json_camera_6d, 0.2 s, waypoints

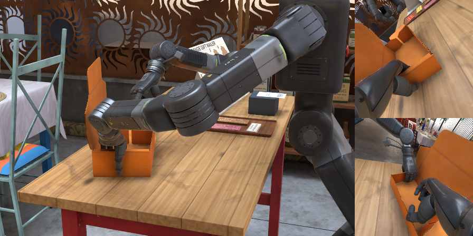R -87 -8 1530, 15 99 4, -76 15 -64, 18, tips 17 23 107, 17 67 108, 6 44 74, -10 40 66, -22 39 59. L -166 151 1405, 0 96 29, -1 29 -96, 5, tips 15 -39 124, 21 -59 125, 5 -60 124, -13 -59 121, -28 -60 110. Base. Camera 574, 0 -96 -29
{"right": {"position": [-0.087, -0.008, 1.530], "rotation": [0.637, -0.063, -0.769, -0.756, 0.146, -0.638], "gripper": 0.018, "thumb": [0.017, 0.023, 0.107], "index": [0.017, 0.067, 0.108], "middle": [0.006, 0.044, 0.074], "ring": [-0.010, 0.040, 0.066], "little": [-0.022, 0.039, 0.059]}, "left": {"position": [-0.166, 0.151, 1.405], "rotation": [1.000, 0.006, -0.014, -0.015, 0.290, -0.957], "gripper": 0.005, "thumb": [0.015, -0.039, 0.124], "index": [0.021, -0.059, 0.125], "middle": [0.005, -0.060, 0.124], "ring": [-0.013, -0.059, 0.121], "little": [-0.028, -0.060, 0.110]}, "base": [0.000, 0.000, 0.000]}

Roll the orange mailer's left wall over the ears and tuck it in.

{"right": {"position": [-0.089, 0.005, 1.501], "rotation": [0.778, 0.169, -0.606, -0.626, 0.124, -0.770], "gripper": 0.009, "thumb": [0.018, 0.029, 0.107], "index": [0.019, 0.059, 0.108], "middle": [0.006, 0.044, 0.074], "ring": [-0.010, 0.040, 0.065], "little": [-0.021, 0.040, 0.059]}, "left": {"position": [-0.164, 0.153, 1.406], "rotation": [1.000, 0.010, -0.029, -0.030, 0.289, -0.957], "gripper": 0.000, "thumb": [0.016, -0.049, 0.120], "index": [0.021, -0.056, 0.123], "middle": [0.005, -0.057, 0.123], "ring": [-0.012, -0.058, 0.121], "little": [-0.028, -0.060, 0.110]}, "base": [0.000, 0.000, 0.001]}
